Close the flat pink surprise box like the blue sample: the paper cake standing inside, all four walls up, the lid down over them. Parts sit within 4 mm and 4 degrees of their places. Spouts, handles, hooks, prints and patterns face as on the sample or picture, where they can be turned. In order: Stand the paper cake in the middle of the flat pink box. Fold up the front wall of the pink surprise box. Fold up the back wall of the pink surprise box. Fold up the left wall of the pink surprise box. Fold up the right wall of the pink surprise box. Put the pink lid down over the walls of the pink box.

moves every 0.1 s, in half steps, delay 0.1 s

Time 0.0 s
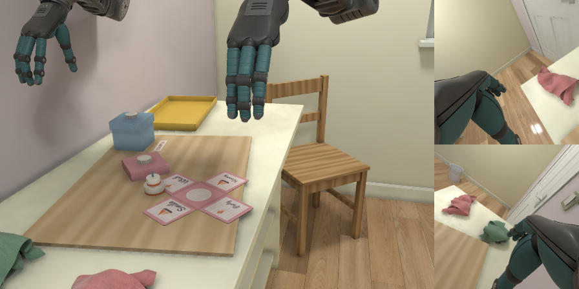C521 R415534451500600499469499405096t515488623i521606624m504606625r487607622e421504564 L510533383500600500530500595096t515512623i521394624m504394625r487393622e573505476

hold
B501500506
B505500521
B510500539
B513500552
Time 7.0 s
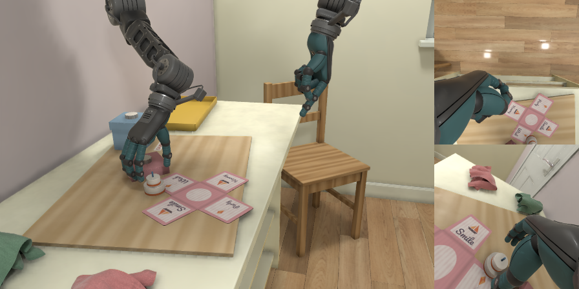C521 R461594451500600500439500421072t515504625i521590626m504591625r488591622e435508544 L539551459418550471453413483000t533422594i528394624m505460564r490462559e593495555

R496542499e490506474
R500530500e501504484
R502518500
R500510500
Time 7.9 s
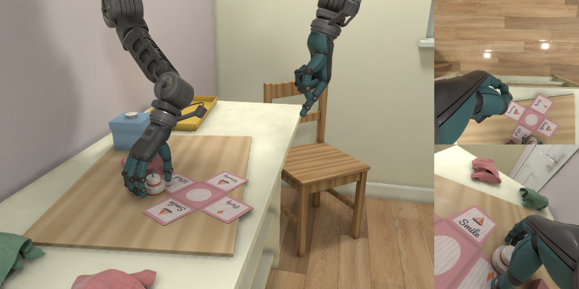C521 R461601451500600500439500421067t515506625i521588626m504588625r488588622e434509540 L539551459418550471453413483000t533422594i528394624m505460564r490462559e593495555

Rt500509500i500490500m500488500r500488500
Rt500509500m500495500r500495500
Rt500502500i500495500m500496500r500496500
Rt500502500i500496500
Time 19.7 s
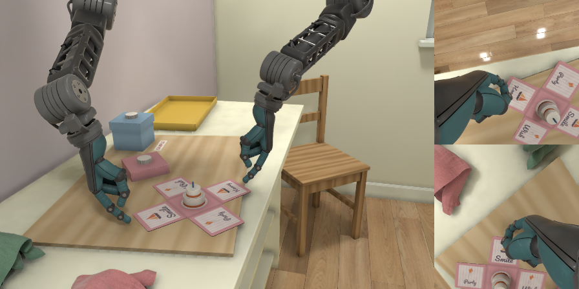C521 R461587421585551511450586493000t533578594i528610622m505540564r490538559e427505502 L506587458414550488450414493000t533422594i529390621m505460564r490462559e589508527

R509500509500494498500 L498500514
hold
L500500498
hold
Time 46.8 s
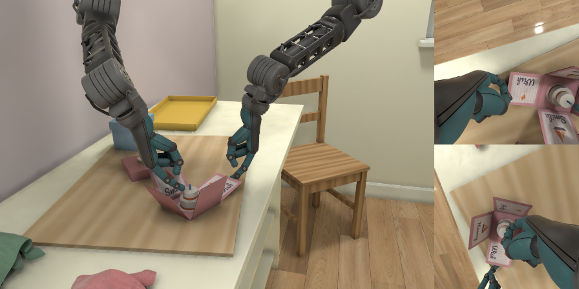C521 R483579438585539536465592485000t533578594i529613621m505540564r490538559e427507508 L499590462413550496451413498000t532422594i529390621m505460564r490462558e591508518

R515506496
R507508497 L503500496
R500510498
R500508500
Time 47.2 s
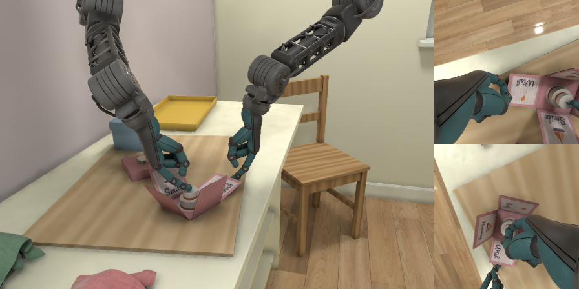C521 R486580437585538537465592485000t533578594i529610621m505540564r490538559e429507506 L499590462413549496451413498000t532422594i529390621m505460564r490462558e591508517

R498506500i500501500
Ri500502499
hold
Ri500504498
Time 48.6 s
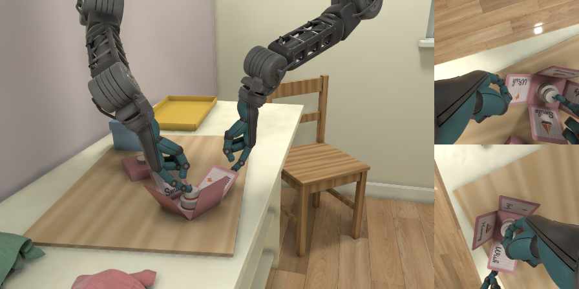C521 R486581437585539536465592484000t533578594i528608622m505540564r490538559e429507506 L495582456413550496450413498000t532422594i529390621m505460564r490462558e589509513

L465470464
Ri501508497 L464480460
L462490459
L464500462i501500500
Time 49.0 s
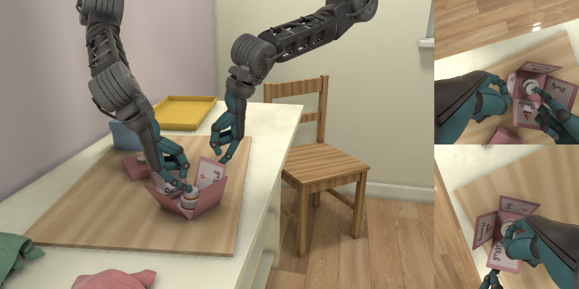C521 R486580437585539536465592484000t533578594i528608622m505540564r490538559e429507506 L487576448413550496450413498000t532422594i528391622m505460564r490462558e582510507

L467508464
Ri502509496 L475514470i501499500
L481514479
L493508493
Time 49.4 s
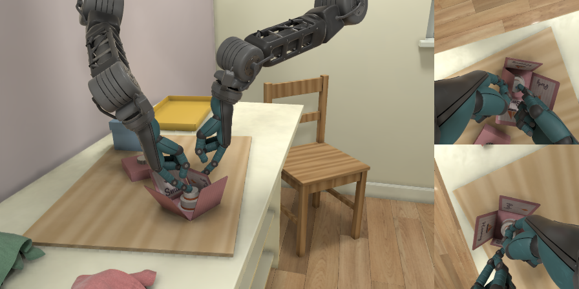C521 R486580437585539536465592484000t533578594i528608622m505540564r490538559e429507506 L481578441413550496451413498000t532422594i529390622m505460564r490462558e574510502

Ri502510495 L503498505i500499499
L519490521i499500500
L529486533e541500525
L538492543
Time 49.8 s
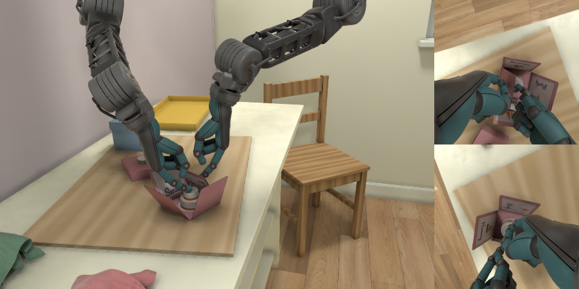C521 R486580437585539536465592484000t533578594i529609621m505540564r490538559e429507506 L483577443413550496450413498000t532422594i529389621m505460564r490462558e579510505

Ri501509496 L543500547i500501500
L545510550
L541518545
L526514528
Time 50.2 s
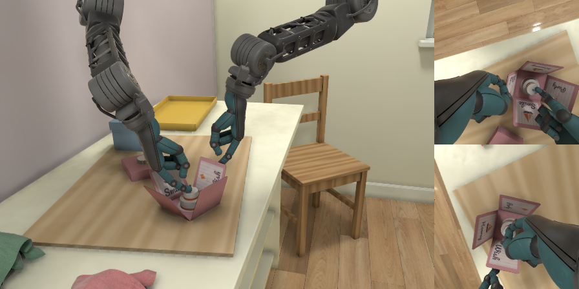C521 R486580437585539536465592484000t533578594i529609621m505540564r490538559e429507506 L492578453413550496450413498000t532422594i529390621m505460564r490462558e588509513

hold
L500500500
hold
Ri501508497
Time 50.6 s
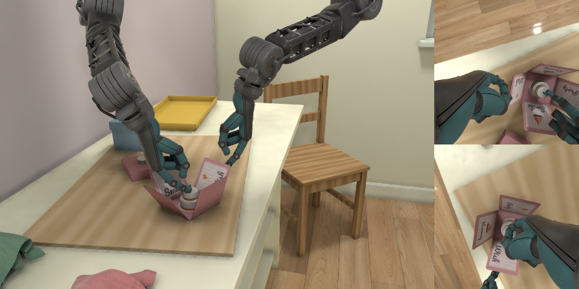C521 R486580437585539536465592484000t533578594i529609621m505540564r490538559e429507506 L494579455413550496451413498000t532422594i529390621m505460564r490462558e589509514

hold
R498502502
R499500504i500509496
R499500504
R500498502i500508497
R498494502
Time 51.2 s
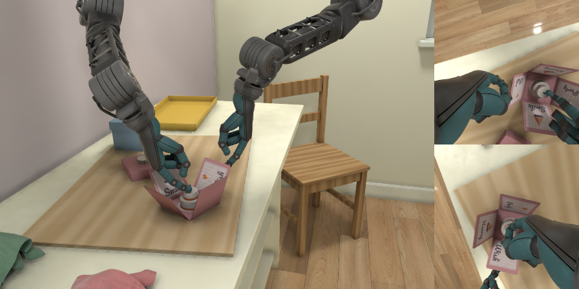C521 R486580437585539536465592484000t533578594i529612620m505540564r490538559e429507507 L494579455413550496450413498000t532422594i529390621m505460564r490462558e589509514

R498490502i500506498
R498484502i500503498
R498476498
R498478498i500494502
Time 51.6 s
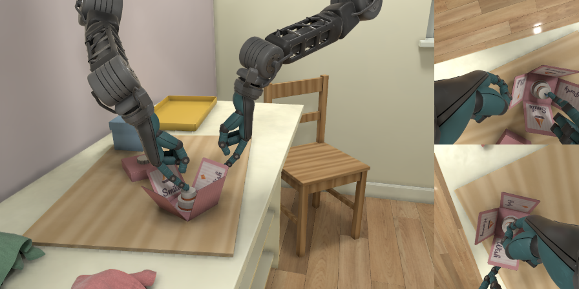C521 R485576437585539536465592484000t533578594i529617618m505540564r490538559e428507508 L494579456413550496451413498000t532422594i529390621m505460564r490462558e589509514

Ri500494503
Ri500494503
R500500500
hold
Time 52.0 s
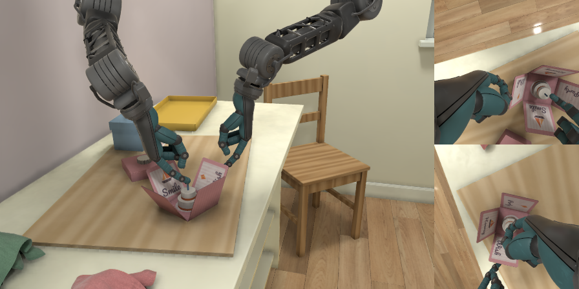C521 R485575437585539537465592484000t533578594i529610622m505540564r490538559e427507508 L494579456413550496451413498000t532422594i529390621m505460564r490462558e589509514

R500486502e490496500 L505500505
R495464505 L512500514
R486450512 L517500519
R476450522 L519500521
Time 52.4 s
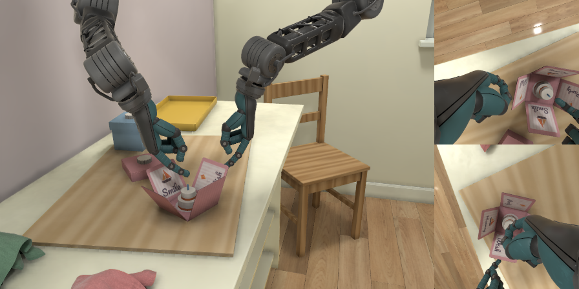C521 R484568438585539536465592484000t533578594i529610622m505540564r490538559e424506510 L496579458413550496450413498000t532422594i529390621m505460564r490462558e591508516

R474462522 L516500517
hold
R498496502
hold
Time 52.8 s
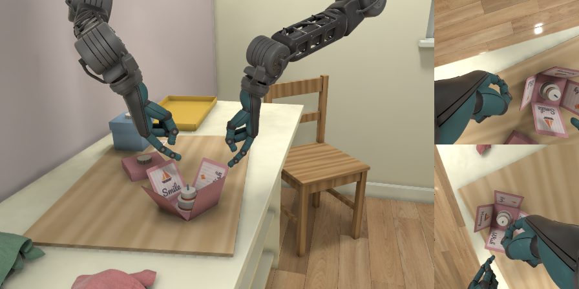C521 R481564441585539536465592484000t533578594i529610622m505540564r490538559e420506514 L498579460413550496450413498000t532422594i529390621m505460564r490462558e593507518

hold
Rt500499502i499500500
Rt498485516i497499501m500498512r500498505
Rt493454531i495498502m500510540r499499527
Rt488427527i494496502m499541556r498521555
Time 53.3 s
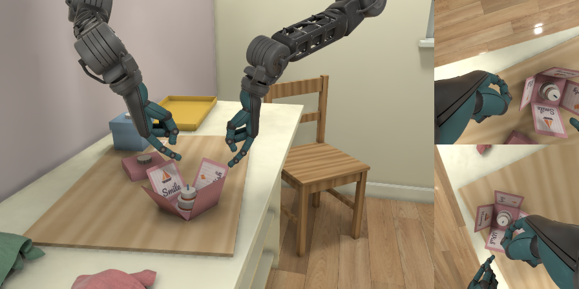C521 R481564441585539536465592484000t532570605i527610622m505538572r490536563e420506514 L498579460413550496451413498000t532422594i529390621m505460564r490462558e593507518

Rt486430512i495496501m499564544r498556555
Rt488454499i497498501m499554520r498568532
Rt493477496m499527503
Rm500511499
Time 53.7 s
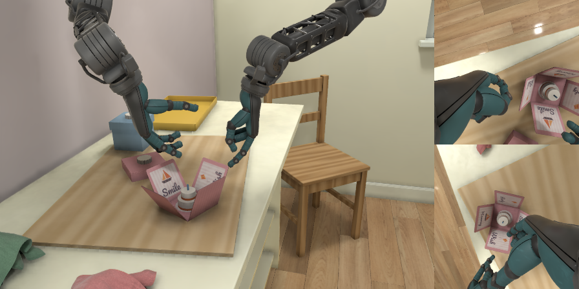C521 R481564441585539537465592484095t517494625i521606624m504600626r488594624e420506514 L498579460413550496451413498000t532422594i529390621m505460564r490462558e593507518

Rr500507499
Rm500503500
Lt500502503m500500501
Lt499515515i498501501m500502511r500502505
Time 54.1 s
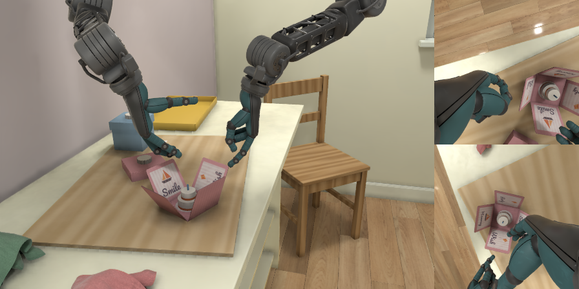C521 R481564441585539537465592484096t515488623i521606624m504607625r488606622e420506514 L498579460413550496451413498000t532422594i529390621m505460564r490462558e593507518

Lt494544530i495502502m500490540r500502526
Lt489570528i493506503m499459556r499479555
Lt487566515i495503502m499435546r498444556
Lt488549499m499445520r498431533
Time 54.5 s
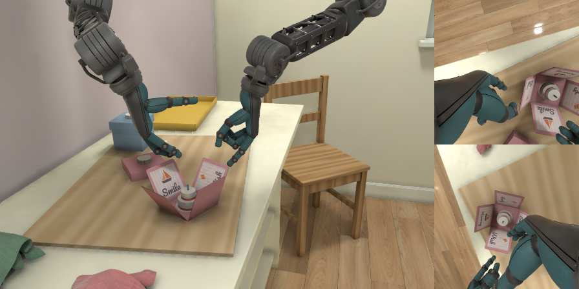C521 R481564441585539537465592484096t515488623i521606624m504607625r488607622e420506514 L498579460413550496451413498046t525476627i523394624m505438616r489456603e593507518

Lt492525495i499500500
Lt496512497m500490499r500481499
Lr500493498
hold
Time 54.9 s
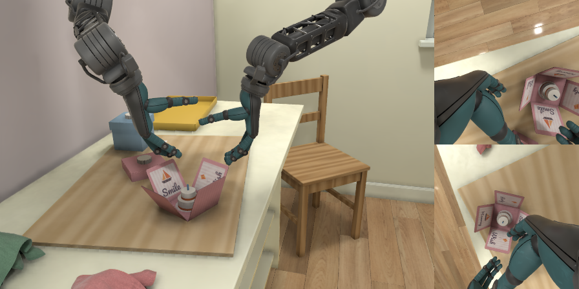C521 R481564441585539537465592484096t515488623i521606624m504607625r488607622e420506514 L498579460413550496451413498096t515512623i521394624m504395626r488396622e593507518

R500500502502502500500t500508502i500496502m500495500r500496500 L500500498498502500500t500496501i500503501m500503500r500502499
R493502507501514506500t500517502i500488502m500488500r500488499 L505504493490508498500m500504500r500503500
R486506512500526514500t500515501i500488501m500489500 L510506487480514499500
R481510515499532518500t500510500i500493500m500489500r500489500 L513508484474518498500e522494487
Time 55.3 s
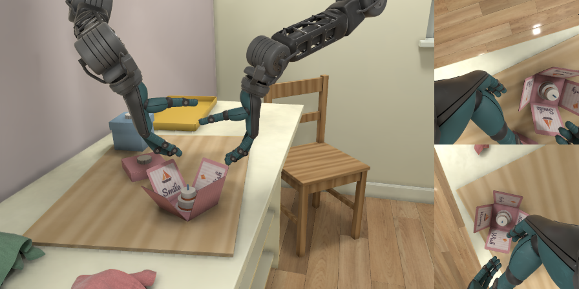C521 R480564442586541531461591488083t515500625i521596627m504598625r488598622e419506518 L499580459413550497450413504096t515509624i521397625m504397626r488397621e595507517

R481510515501534518500t500509499i500496498m500488500r500488500 L513508482474518498500
R481510515503534519500t500504500i500494499m500489500r500494500 L513508480474518498500
R481510515503532519500t500504500i500491500m500495500r500495500 L511508484474518500500
R481510517503532519500t500502500i500501500m500500499r500497500 L511508482474518500500
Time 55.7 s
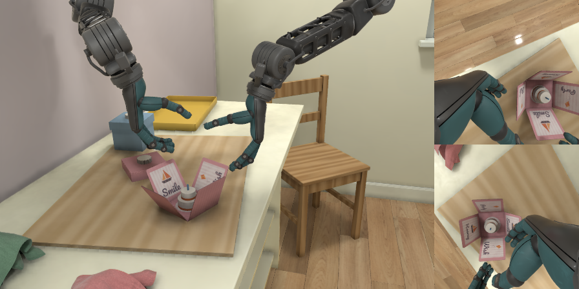C521 R476567444584553510447585500063t515509625i521588626m504585626r488587622e419506527 L501582455414550500451417528096t515508624i521397625m504398626r488397621e599506515

R481510517505532519500t500507500i500501500m500499500 L513508482474518498500
R481510517505532519500t500499500i500501500m500499500 L513508482474518498500
R481510515507532519500t500503500i500496500m500498500 L513508482474516500500
R481512515509530522500t500498500 L513508482474516500500
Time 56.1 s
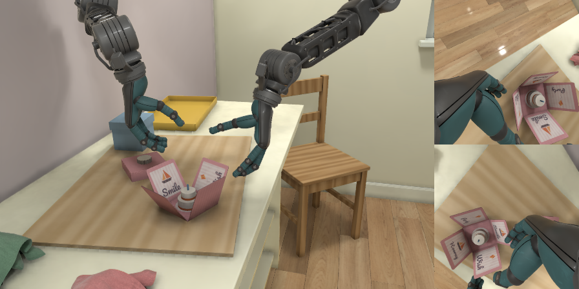C521 R471569447576564493438576517059t515512625i521587626m504584625r488584622e421507533 L504583451414551501456425549096t515508624i521397625m504398626r488397621e601505513

R479514517509528522500 L511508484474516500500
R477514519508528524500t500501500i500501500m500499500 L511510482474516500500
R475516518512526526500t500499500i500498500 L511510482472516499500
R473518518514522527500 L513510480472516499500
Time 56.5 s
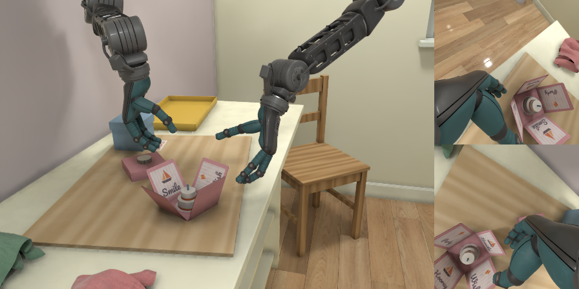C521 R466573451562576483432564536057t515512625i521585626m504583625r488584622e424508535 L506585447414551502464436568096t515508624i521397625m504398626r488397621e603504512

R468518521516518529500e506504489 L513508482474516500500
R468518523515510533500e503502484 L511508482474516500500
R468520523515504535500e503502480 L509510479472514499500
R470522523513496534500 L508510477472514499500
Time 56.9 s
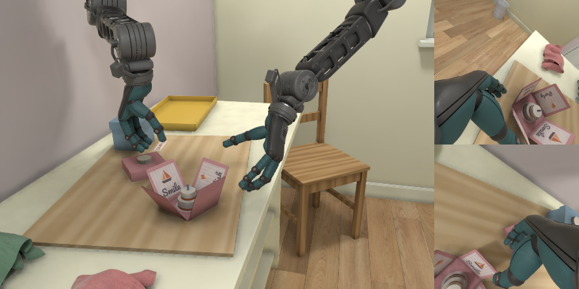C521 R458577455542590486425543550056t515511625i521583626m504582625r488584622e425508532 L509587443414552502473452584096t515508624i521397625m504398626r488397621e603504512

R470522525513490534500 L507512481472514499500
R472518526511484532500 L505512481472514499500
R475516528507480532500 L501514482472514498500
R479514531505478531500 L492516485472514498500
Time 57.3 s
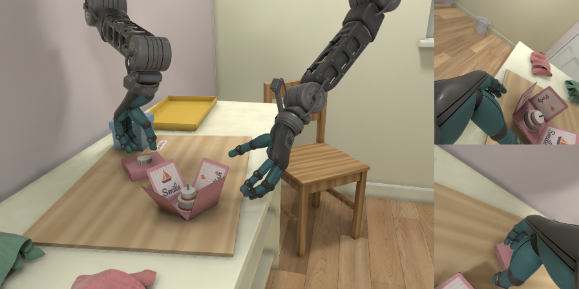C521 R451582462519598497413518546056t515511625i521583626m504582625r488584622e424508530 L510590439415552500483471594096t515508624i521397625m504398626r488397621e598506513

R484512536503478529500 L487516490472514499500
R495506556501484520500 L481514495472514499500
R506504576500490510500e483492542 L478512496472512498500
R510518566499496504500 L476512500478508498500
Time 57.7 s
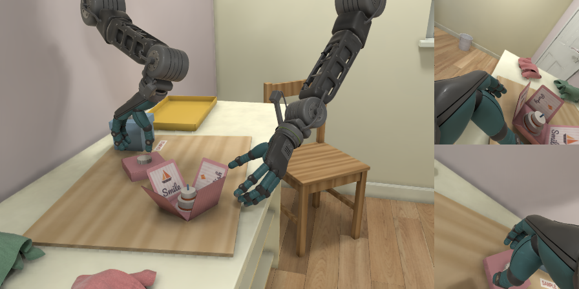C521 R449584472501600500406501534056t515511625i521583626m504582625r488584622e422507535 L507593436415553498493492599096t515508624i521397625m504398626r488397621e588509515

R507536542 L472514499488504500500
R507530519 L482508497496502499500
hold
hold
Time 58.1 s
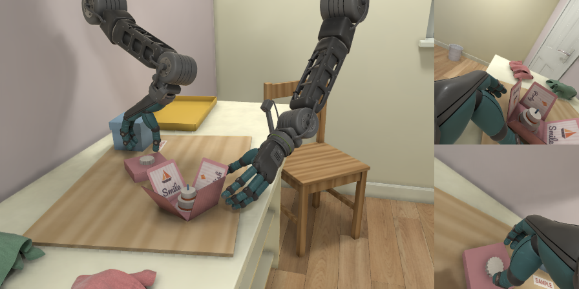C521 R450589480500600500405500533056t515511625i521583626m504582625r488584622e423507538 L502595436415553497497500600096t515508624i521397625m504398626r488397621e582510514

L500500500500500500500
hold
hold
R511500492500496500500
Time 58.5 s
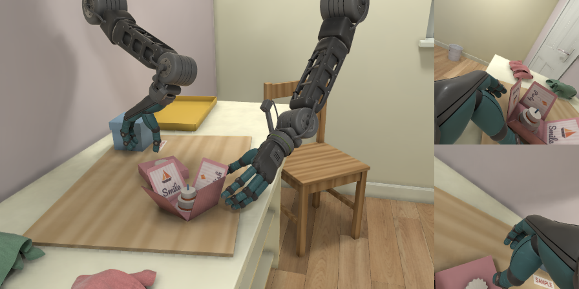C521 R450589480500600500405500533056t515511625i521583626m504582625r488584622e423507538 L502595436415553497497500600096t515508624i521397625m504398626r488397621e582510514

R523500483500490500500
R525500484500480500500
R518502489500472500500
R518502489500470500500
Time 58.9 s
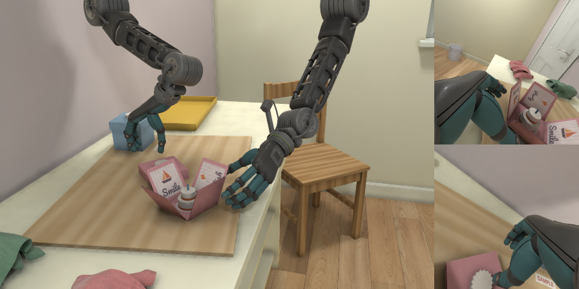C521 R454589477500600500403500523056t515511625i521583626m504582625r488584622e424508535 L503595436415553497497500600096t515508624i521397625m504398626r488397621e582510514

R525500484500474500500
R527500482500494500500
R523500483500518500500e531510481
R518500487500532500500e537510484
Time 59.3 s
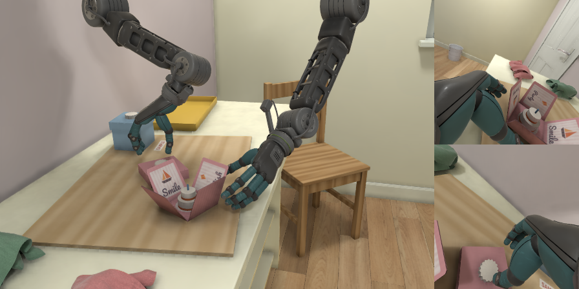C521 R459589474500600500401500512056t515511625i521583626m504582625r488584622e427509531 L502595436415553497497500600096t515508624i521397625m504398626r488397621e582510514

R514500490500532500500e536508488
R509500495500520500500
R504500499500508500500
R500500500
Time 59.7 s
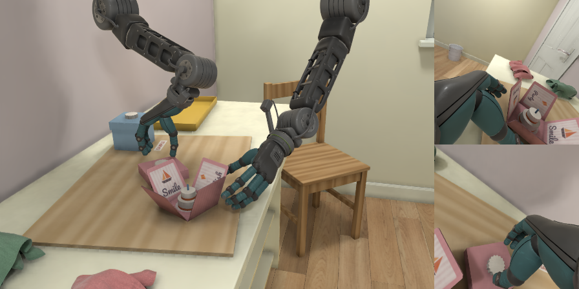C521 R462589472500600500405500530056t515511625i521583626m504582625r488584622e432510530 L503595436415553497497500600096t515508624i521397625m504398626r488397621e582510514

hold
R500502500
R504518499
R509536495
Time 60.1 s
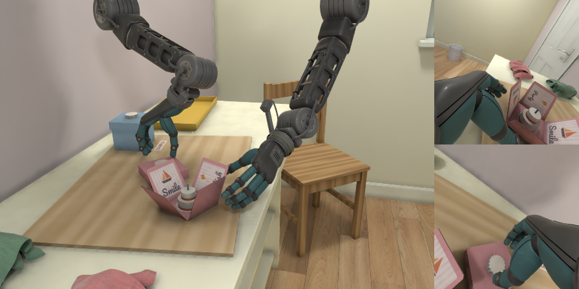C521 R462591472500600500405500530056t515511625i521583626m504582625r488584622e433510529 L502595436415553497497500600096t515508624i521397625m504398626r488397621e582510514

R507536497
R502524498
R498514500
R500508498
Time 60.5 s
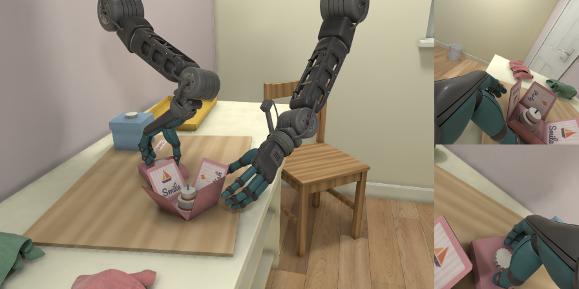C521 R463596471500600500405500530057t515511625i521583626m504582625r488584622e436511527 L502595436415553497497500600096t515508624i521397625m504398626r488397621e582510514

R500504500
R500504500m500501500
Ri501500499
hold
Rt500504500i501496500m500495500r500495500
R500502500t500512500i500488500m500488500r500488500
R500498500i500488500r500488500
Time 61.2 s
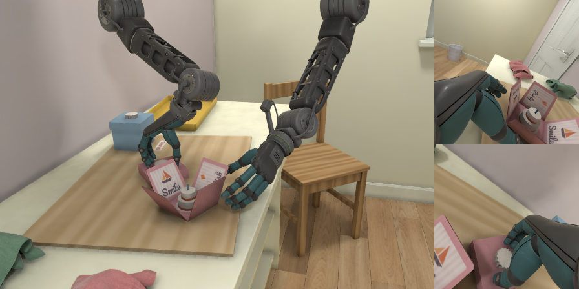C521 R463597471500600500405500530054t515512625i522581625m504581625r488581622e436511527 L502595436415553497497500600096t515508624i521397625m504398626r488397621e582510514

Rt500511500i499488500m500488500r500488500
Rt500510500i500496500m500495500r500495500
Rt500503500m500495500r500495500
Rt501504498i500497499m500499499r500496500
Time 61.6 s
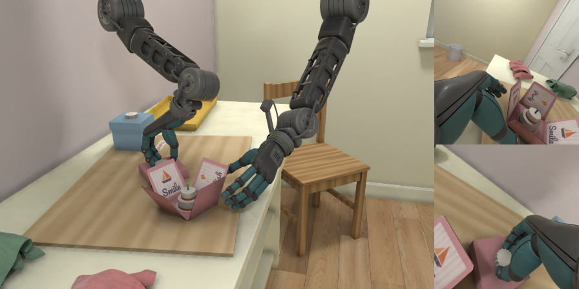C521 R463596471500600500405500530031t515523625i521570625m504569626r488568622e436511527 L502595436415553497497500600096t515508624i521397625m504398626r488397621e582510514

Rt502515495i499490497m500495498
Rt502527491i499485496m500493497
Rt502529490i499483495m500491497
R500496500i499482495m501490497r500499500
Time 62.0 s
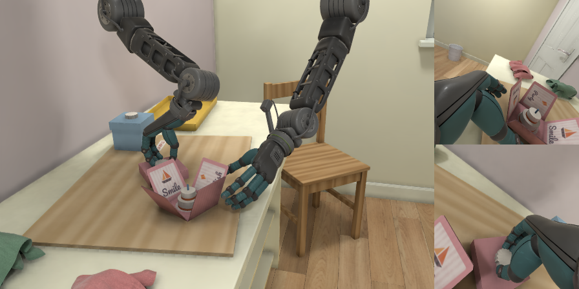C521 R463596471500600500405500530028t515525624i521569625m504569625r488564622e436511527 L503595436415553497497500600096t515508624i521397625m504398626r488397621e582510514

R500478500
R500456500500502498500
R496436499498506489500e469494519
R493424495497514481500e461492526
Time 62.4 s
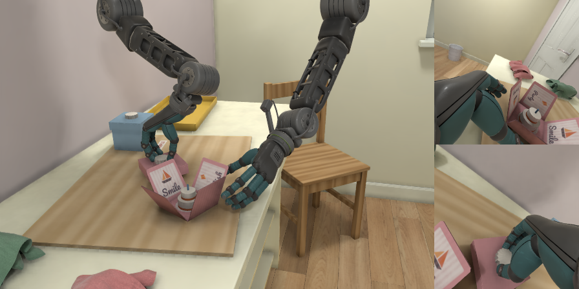C521 R463590471502600500405502531028t515526624i521569625m504569625r488563622e432510530 L503595436415553497497500600096t515508624i521397625m504398626r488397621e582510514

R485422477494516473500e462490524
R485428457491514468500t502526492i500482495e465490515
R480444436489506468500
R481464420489496468500
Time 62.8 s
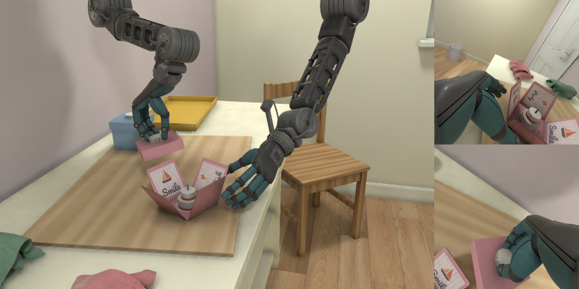C521 R460574464521597493411523540028t515526624i521569625m504569625r488563622e425508533 L503595436415553497497500600096t515508624i521397625m504398626r488397621e582510514

R483482416489488468500t502525492i499484495
R485496419488480472500t502524492m500491497
R487506429490474474500t502523493i499485496
R486508435492472476500e473492465
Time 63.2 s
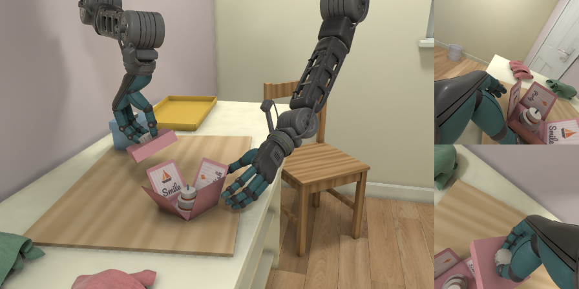C521 R458570447543589489415545528028t515525624i521568625m504569625r488563622e420507527 L503595436415553497497500600096t515508624i521397625m504398626r488397621e582510514

R487510441493472479500e474490463
R487510445495470481500
R489516456495470481500
R491522468495474483500
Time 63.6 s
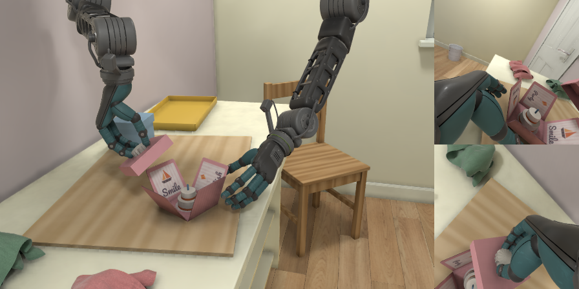C521 R455572435558581496419559507028t515525624i521568625m504569625r488563622e416505520 L503595436415553497497500600096t515508624i521397625m504398626r488397621e582510514

R495516483498484489500
hold
hold
hold
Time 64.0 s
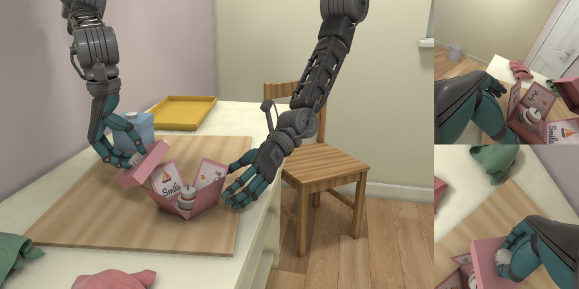C521 R455575432564577501423564498028t515525624i521568625m504569625r488563622e415504518 L502595436415553497497500600096t515508624i521397625m504398626r488397621e582510514

hold
hold
R508508501498498502500 L490500500
R516516503496498501500 L482500501
R517520505 L480500501500502500500
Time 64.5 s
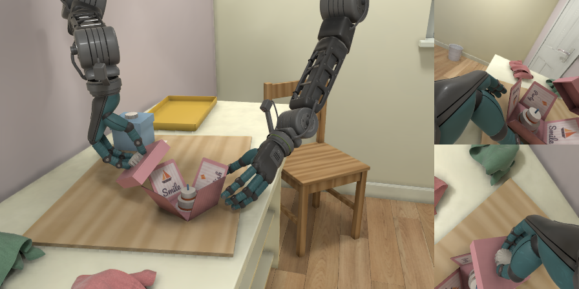C521 R456576432563578501423563497028t515525624i521568625m504569625r488563622e416505518 L501595436415553497497500600096t515508624i521397625m504398626r488397621e581510514

R516516503 L484500499
R516508499 L488500498
R514502500500500502500 L490500500
R508500501 L494500501
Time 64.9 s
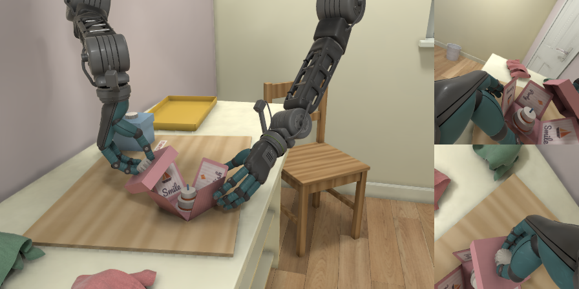C521 R459579432563578500422563496028t515525624i521568625m504569625r488563622e418506518 L498595437415553498497500600096t515508624i521397625m504398626r488397621e579511513

hold
hold
R514492500 L498498498t500493501i500507501m500505500r500506500
R530484501500500502500 L497496495t500487500i500513500m500511499r500512500
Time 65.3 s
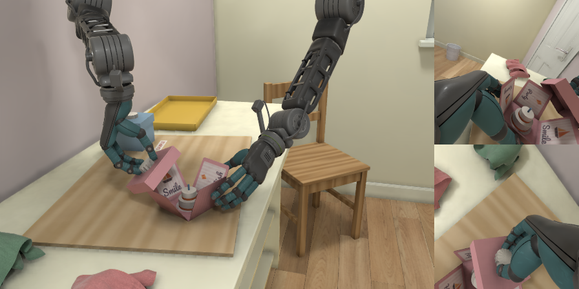C521 R460578432562578500422562496028t515525624i521568625m504569625r488563622e419506518 L497595437415553498497500600096t515508624i521398625m504398626r488397621e579511513

R538482500499500508500t501522494 L495496493t500488500i500512500m500511500r500512500
R540484502500500512500 L495496495t500491499i500509499m500511500r500510500
R542488503499500516500 L490498496t500496500i500502500m500503500
R544490503499500520500 L488498498t500493500i500504500m500504500
